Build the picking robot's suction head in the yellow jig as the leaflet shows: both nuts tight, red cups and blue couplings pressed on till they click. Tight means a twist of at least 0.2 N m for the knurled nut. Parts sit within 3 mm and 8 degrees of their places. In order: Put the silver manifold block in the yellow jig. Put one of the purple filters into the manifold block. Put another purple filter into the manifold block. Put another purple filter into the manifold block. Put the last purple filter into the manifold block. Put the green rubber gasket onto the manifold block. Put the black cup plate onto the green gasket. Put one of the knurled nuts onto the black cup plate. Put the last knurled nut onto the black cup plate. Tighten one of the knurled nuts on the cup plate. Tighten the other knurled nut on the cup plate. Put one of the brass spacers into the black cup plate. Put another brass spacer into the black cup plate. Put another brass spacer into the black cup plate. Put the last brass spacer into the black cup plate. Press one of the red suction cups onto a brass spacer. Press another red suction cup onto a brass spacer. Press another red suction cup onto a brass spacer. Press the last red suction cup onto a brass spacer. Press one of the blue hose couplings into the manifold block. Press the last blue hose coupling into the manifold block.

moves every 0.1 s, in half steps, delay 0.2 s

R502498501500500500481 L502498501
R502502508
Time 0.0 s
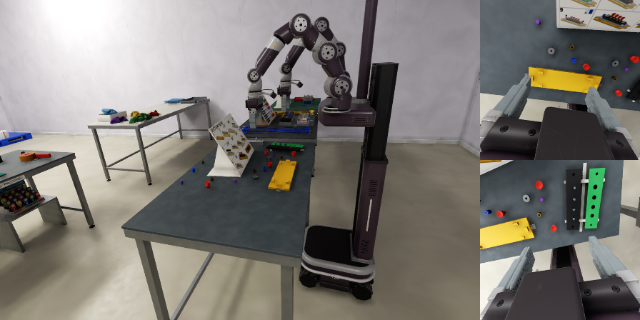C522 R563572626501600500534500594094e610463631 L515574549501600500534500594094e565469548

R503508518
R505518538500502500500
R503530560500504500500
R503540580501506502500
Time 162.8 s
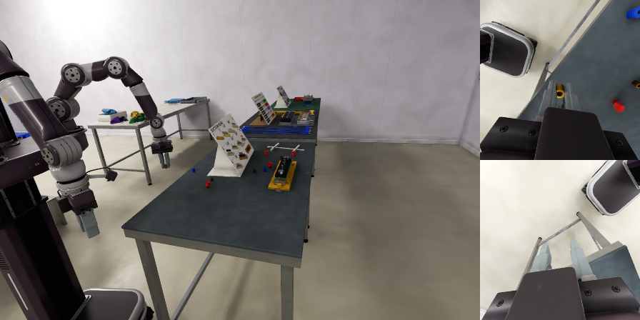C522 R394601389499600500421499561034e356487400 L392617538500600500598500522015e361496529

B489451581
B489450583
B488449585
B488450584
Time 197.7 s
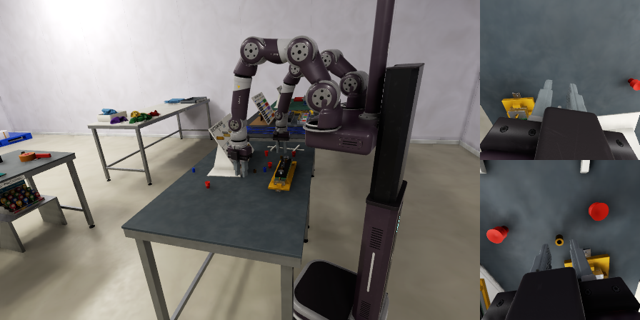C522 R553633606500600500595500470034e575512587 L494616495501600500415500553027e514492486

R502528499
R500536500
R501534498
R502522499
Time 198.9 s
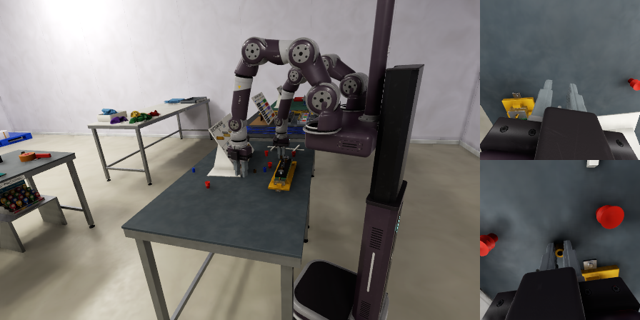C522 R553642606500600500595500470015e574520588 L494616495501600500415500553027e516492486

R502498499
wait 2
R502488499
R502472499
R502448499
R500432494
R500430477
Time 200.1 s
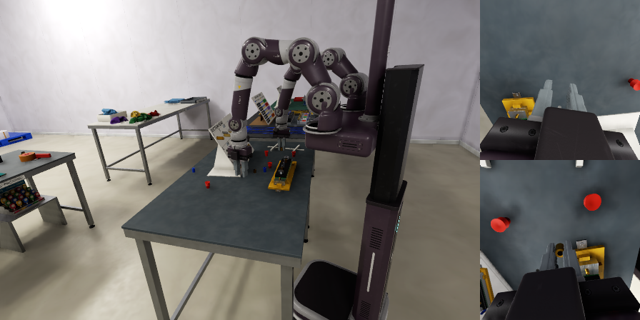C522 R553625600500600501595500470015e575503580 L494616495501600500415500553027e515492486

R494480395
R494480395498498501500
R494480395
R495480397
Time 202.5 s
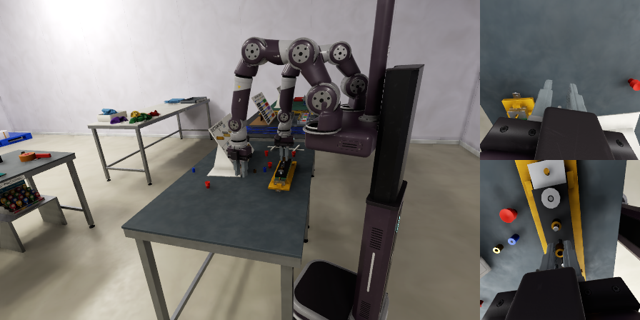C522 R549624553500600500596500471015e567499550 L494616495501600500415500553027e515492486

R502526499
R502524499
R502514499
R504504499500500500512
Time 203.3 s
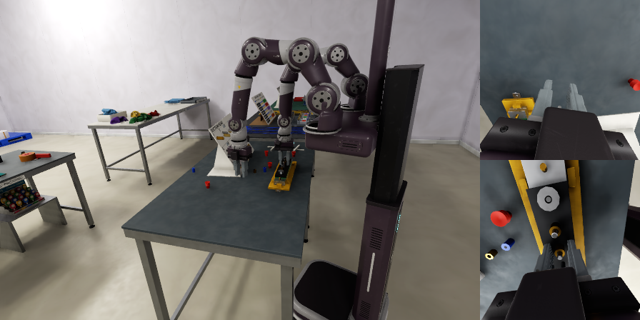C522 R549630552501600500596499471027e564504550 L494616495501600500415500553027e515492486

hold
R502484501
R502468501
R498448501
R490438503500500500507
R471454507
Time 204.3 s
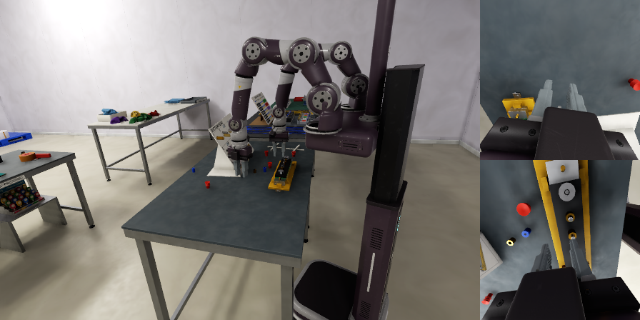C522 R538619555501600500596499471034e565498550 L494616495500600500415500553027e515492486

R400536521
R410536518
R424536516
R453534512
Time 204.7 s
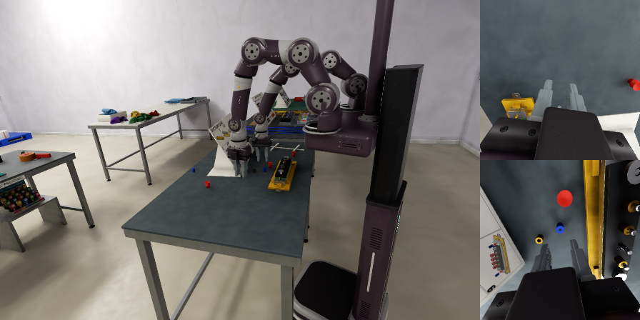C522 R517627559502600500596498471034e556513552 L493616495501600500415500553027e516492486

R479528506
R494516502
hold
hold
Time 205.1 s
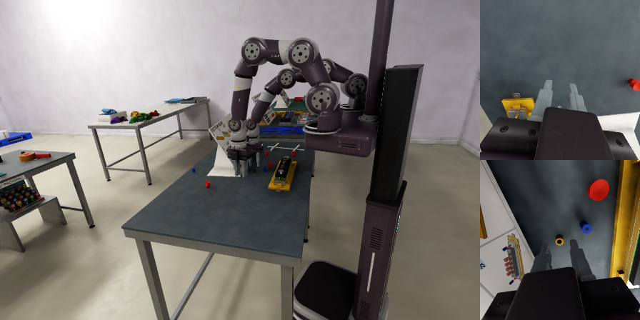C522 R510633561501600500596499471034e553522553 L493616495501600500415500553027e516492486

hold
hold
R502506499
R502516499
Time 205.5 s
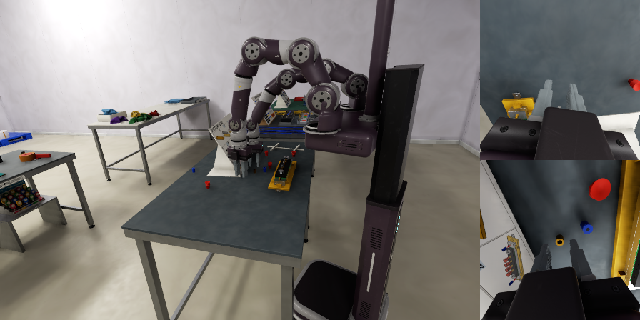C522 R510633561501600500596499471034e553522553 L494616495501600500415500553027e516492486

R502528501
R504536501
R502532501
R502522499
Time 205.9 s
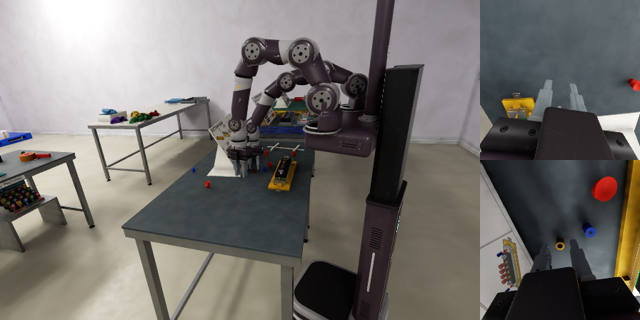C522 R510639561501600500596499471034e552527553 L494616495501600500415500553027e516492486

hold
hold
hold
hold
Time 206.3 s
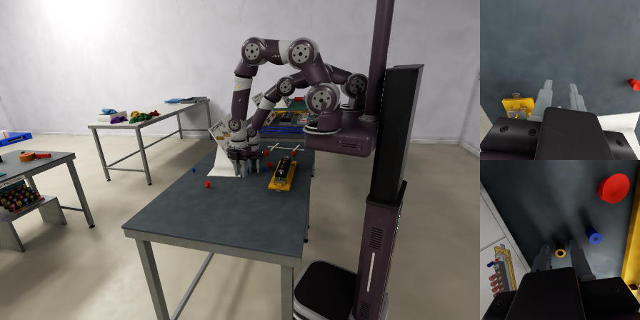C522 R510642561501600500596499471034e552530553 L494616495501600500415500553027e516492486

R502498501499502502466
hold
R502498501500500500500
hold
hold
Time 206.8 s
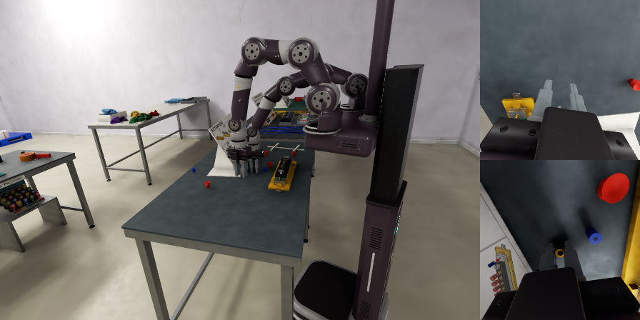C522 R510642561500600499595500470015e552529554 L494616495501600500415500553027e516492486

hold
R504488499
R504474499
R502452499
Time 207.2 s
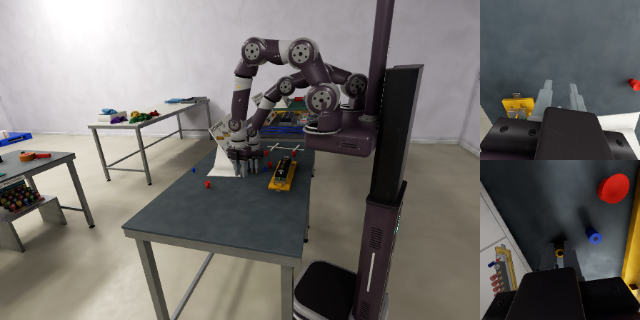C522 R510641561500600500595500470015e552529553 L493616495501600500415500553027e516492486

R506434498
R521428492
R539434484
R563450473
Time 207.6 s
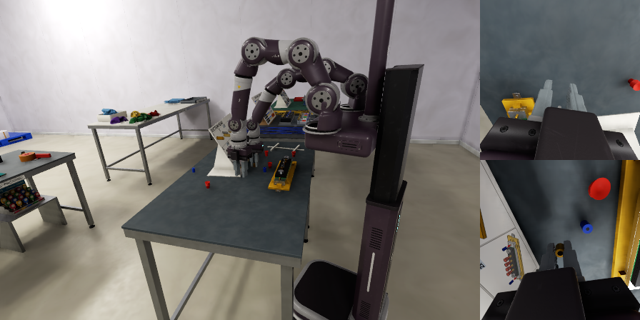C522 R511629560499600500595500470015e554517553 L493616495501600500415500553027e516492486

R581464464
R591472461
R592474460
R589474461
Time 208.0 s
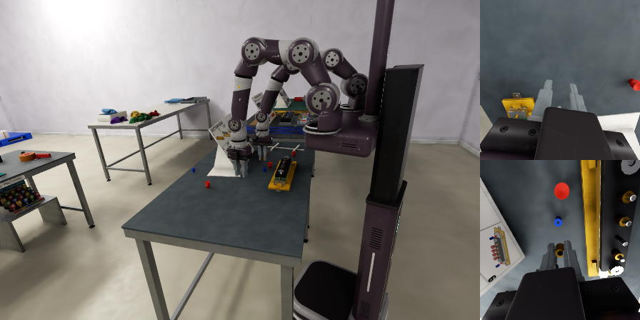C522 R526621553499600500595501470015e561503549 L494616495501600500415500553027e515492486

R585478462
R570490469
R551504476
R530514487
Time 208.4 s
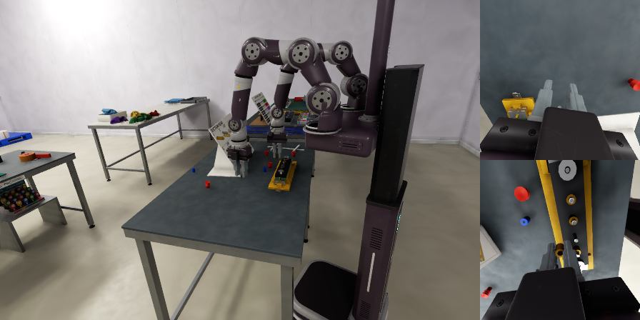C522 R543617546500600500595500470015e568494544 L494616495501600500415500553027e515492486

R513518496
R506512498
R504504499
hold
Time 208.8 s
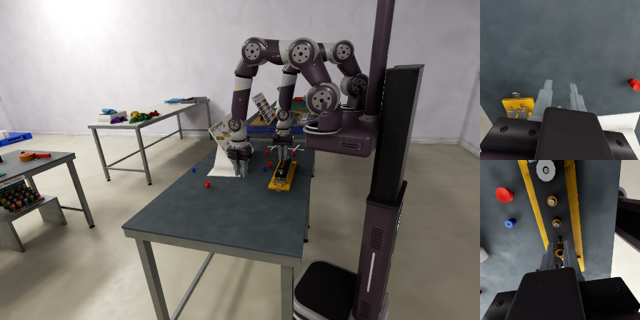C522 R547620544500600500595500470015e567496543 L493616495501600500415500553027e515492486

hold
hold
hold
R502504501
R502508501
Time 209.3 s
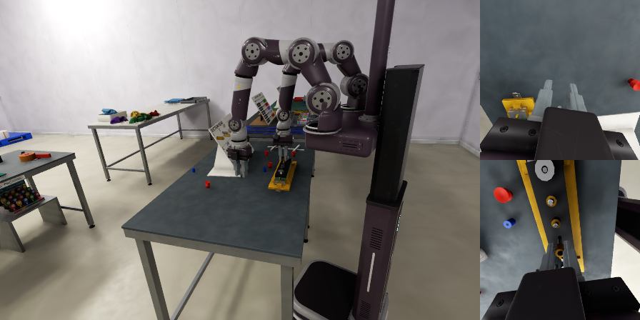C522 R547620544500600500595500470015e567496543 L494616495501600500415500553027e515492486

R502514499
R500516500
R502510499
hold
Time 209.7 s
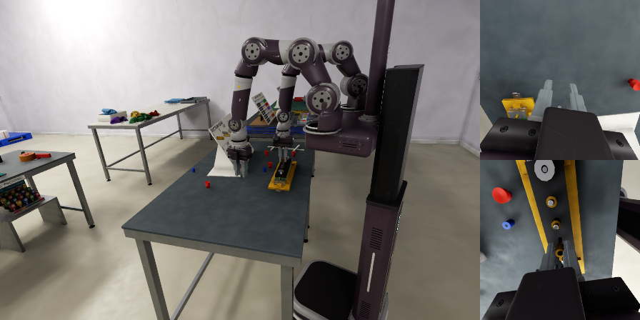C522 R547623544500600500595500470015e566499543 L494616495501600500415500553027e515492486

hold
hold
R502500501
R502506501
R502516501
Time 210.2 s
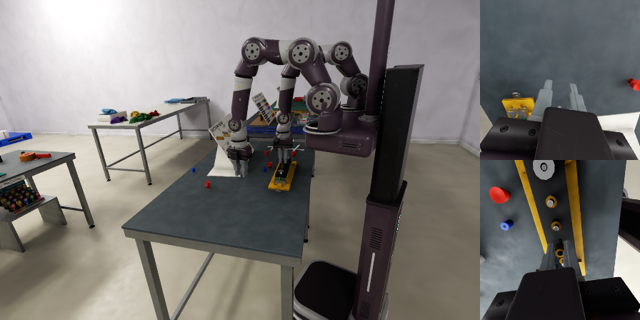C522 R547624544500600500595500470015e566499543 L494616495501600500415500553027e515492486

R502524499
R502526499
R502520499
hold
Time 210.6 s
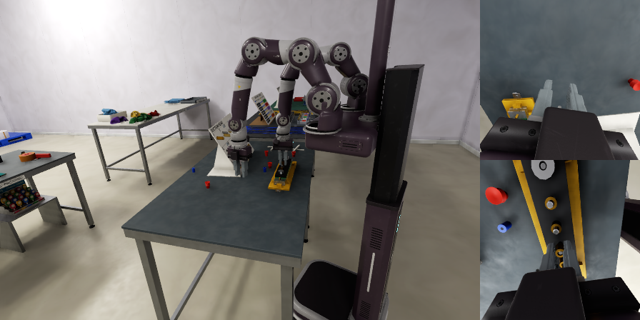C522 R547628544501600500595499470015e564503543 L494616495501600500415500553027e515492486

R504500501501500502512
hold
hold
hold
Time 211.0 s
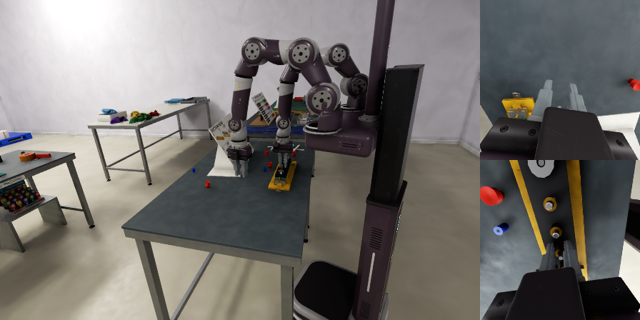C522 R547630544500600500596500470027e563504543 L494616495501600500415500553027e515492486

hold
R502498499
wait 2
R502486499
R502470501
R503450503
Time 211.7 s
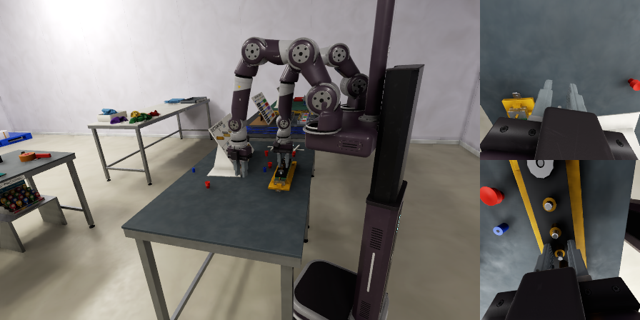C522 R547629544500600500595500470027e564503543 L494616495501600500415500553027e515492486

R507436510499500498517
R515446529
R524470551
R531494576
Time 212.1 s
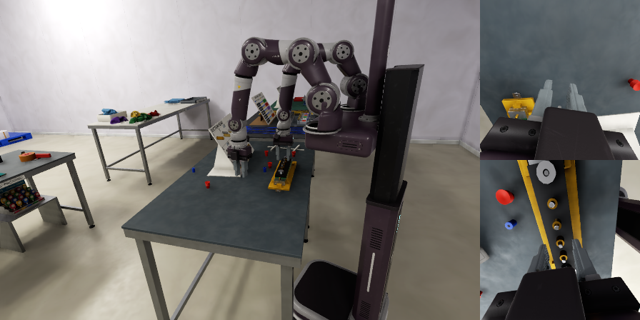C522 R548618547500600500595500470044e569494545 L494616495501600500415500553027e515492486

R538510593
R543518602
R543518602
R545518601
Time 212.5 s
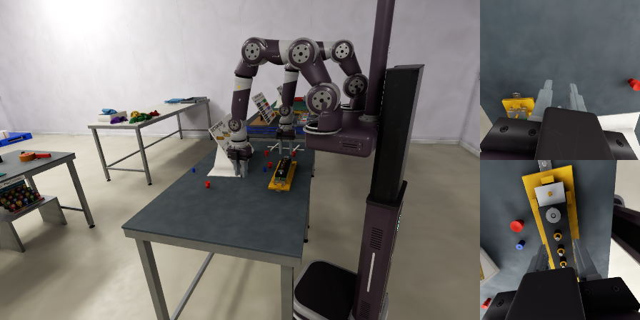C522 R554619565500600499596500470044e572494559 L493616495501600500415500553027e515492486

R545518601
R545518601
R543518602
R543518604
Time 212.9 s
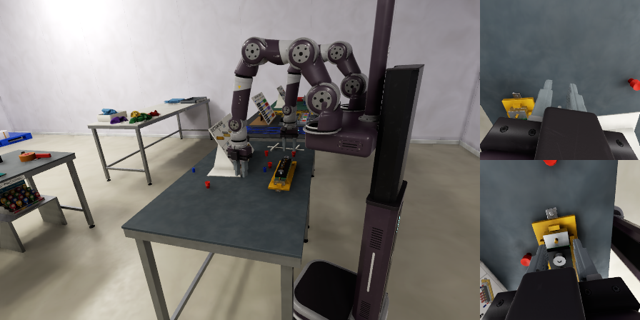C522 R563623586500600498595500470044e578498576 L494616495501600500415500553027e515492486

R542518600
R538518587
R531520570
R519522542
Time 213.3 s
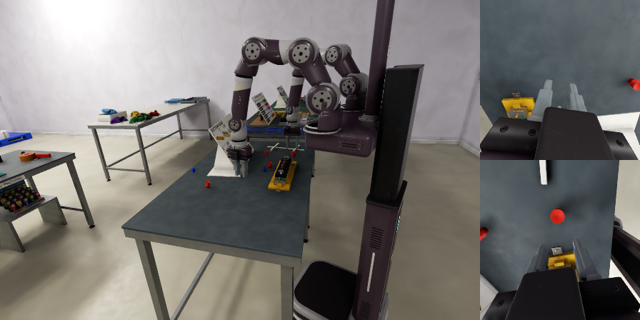C522 R571627606500600498595500470044e586503589 L494616495501600500415500553027e516492486

R511524517
R506516505
hold
hold
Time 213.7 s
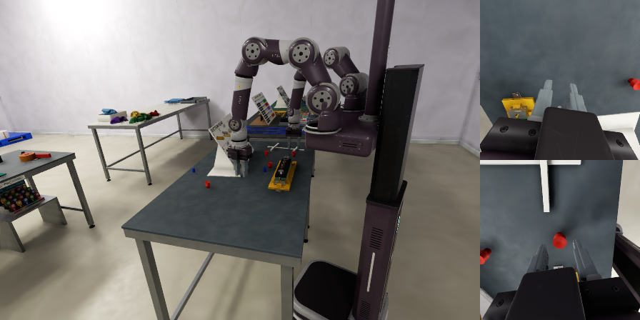C522 R573631612500600499595499470044e587508593 L494616495501600500415500553027e516492486

hold
hold
R499508498
R499518498
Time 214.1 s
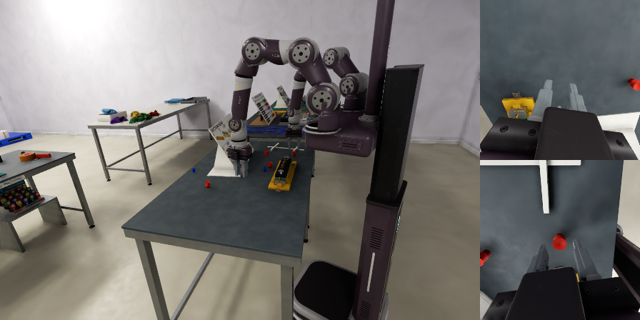C522 R573631612500600499595500470044e587508593 L494616495501600500415500553027e516492486

R500532500502500501500
R502540499
R501536498
R499524498
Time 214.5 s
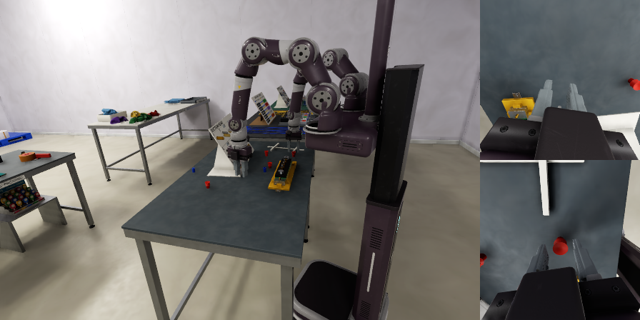C522 R573638612500600500596500470044e586514595 L494616495501600500415500553027e516492486

hold
R501502498
R502498499
hold
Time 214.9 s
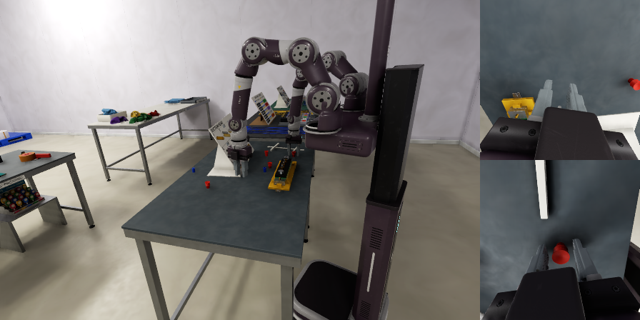C522 R573641612500600500595500470044e586517595 L494616495501600500415500553027e516492486

R502498499500500500480
hold
hold
R500498500500500500497
hold
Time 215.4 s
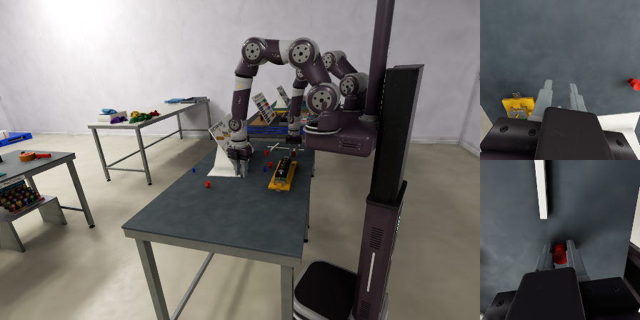C522 R573641612500600500595500470024e586517595 L494616495501600500415500553027e515492486

R501498498
hold
hold
hold
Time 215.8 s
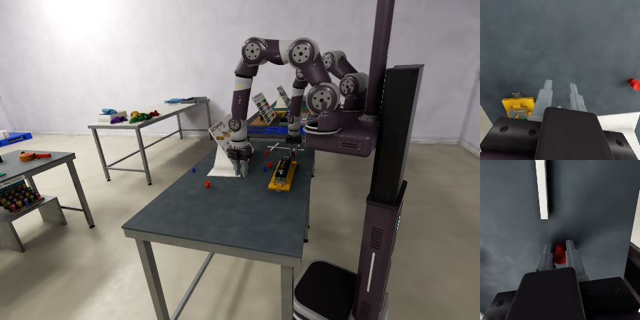C522 R573641612500600500595500470022e586517595 L494616495501600500415500553027e516492486

R502488499
R502472499
R501448498
R498430494
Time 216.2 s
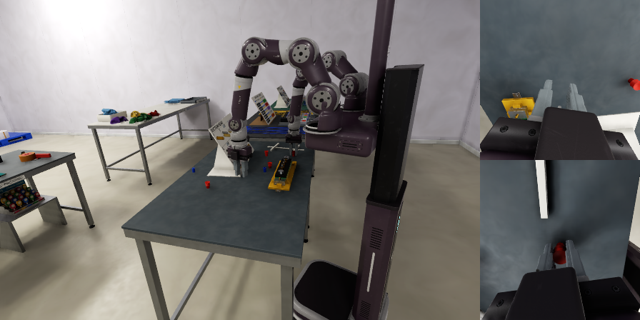C522 R573639612500600500595500470022e586515595 L494616495501600500415500553027e515492486

R491430478
R483440457
R474456433
R466470412
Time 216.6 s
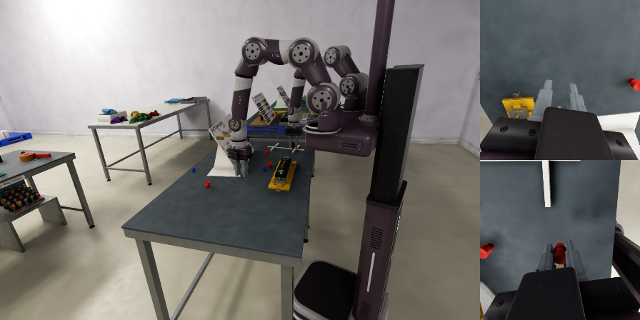C522 R571625608500600501595500470022e586502589 L494616495501600500415500553027e515492486

R463478403
R460480401
R460480401
R462482401
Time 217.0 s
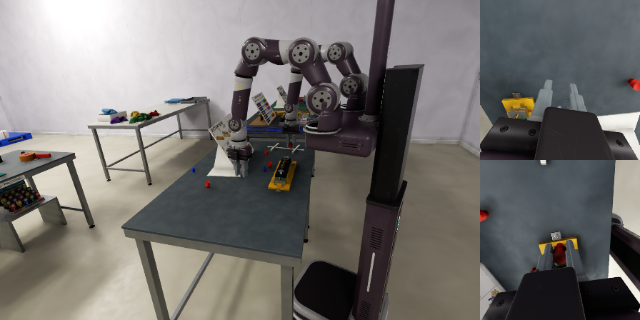C522 R563620589500600501595500470022e580496576 L494616495501600500415500553027e515492486

R463482403
R464484408
R471492423
R479504442
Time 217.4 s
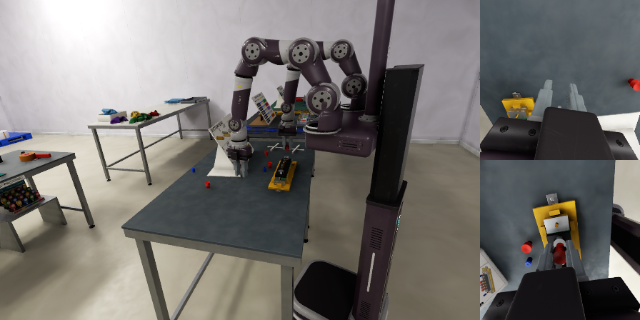C522 R555616569500600501595500470022e574492561 L494616495501600500415500553027e515492486

R488516466
R496522487
R501514496
hold
